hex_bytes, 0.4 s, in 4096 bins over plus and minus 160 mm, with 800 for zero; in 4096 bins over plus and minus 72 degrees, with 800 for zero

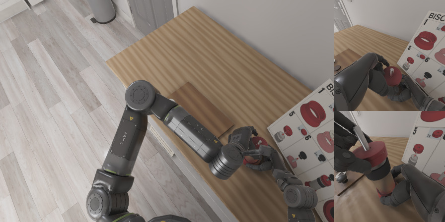R 210 922 290, -68 64 36, 47 -1 88, 58, tips 15 9 125, 24 80 125, 7 84 125, -10 43 56, -22 41 51. L 201 798 291, 58 82 -2, -2 0 -100, 45, tips 15 -6 124, 15 -88 125, 6 -44 74, -10 -41 66, -22 -39 60. Base. Camera 1804, -11 87 48, 99 13 0

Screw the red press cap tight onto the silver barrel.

7F97FC7F88008008008EC80080080080080080080080080080080080080080080080181F8019067FF684869800800800800800800800800800800800800800800800800800800
